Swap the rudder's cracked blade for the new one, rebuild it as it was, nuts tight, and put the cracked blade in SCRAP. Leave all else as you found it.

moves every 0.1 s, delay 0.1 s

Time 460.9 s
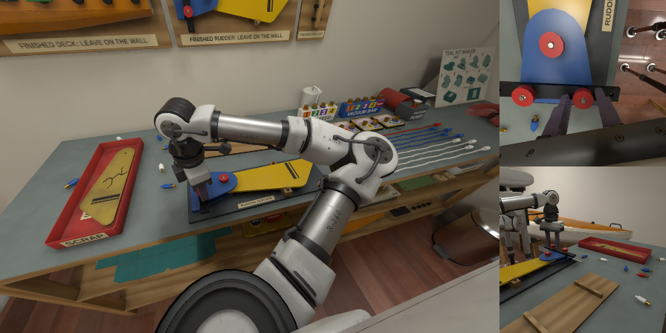C545 R467600321500600500570500429038e556555309

R501500500500441500500e500501500
R500500500500444500462e500504501
R500500500500464500500
R500500500500485500500
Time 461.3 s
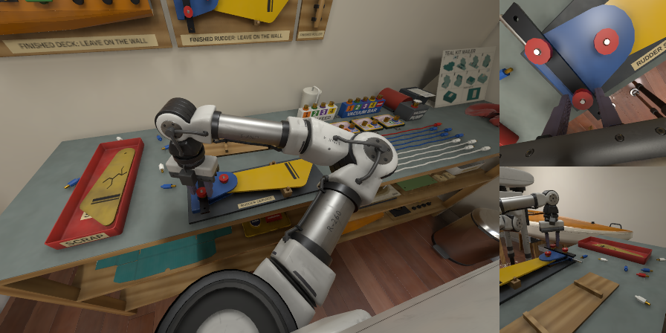C545 R467599321500600500600500501038e556557310

hold
R500500500
hold
hold
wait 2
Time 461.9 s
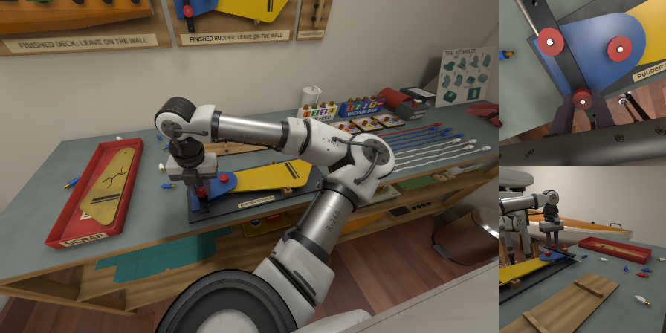C545 R467599321500600500600500507027e556557310

R500500500500522500500
R500500500500545500500
R500500500500555500500
R500500500500555500500e500470486
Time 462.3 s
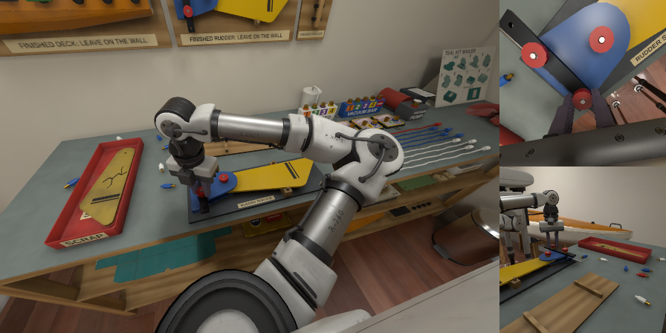C545 R467600321500600500590500457027e557551307

R500500500500556500500e501479490
R500500500500556500500e498490496
R500500500500556500500e499501501
R499500500500556500500e499500501
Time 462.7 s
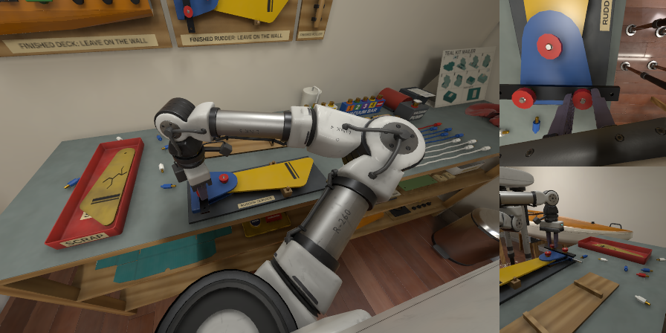C545 R467600321500600500541500409027e557545304

R499500500500556500500e498501502
R499500500500556500500e500502502
R500500500500556500500e500499500
R500500500500556500500e500502501
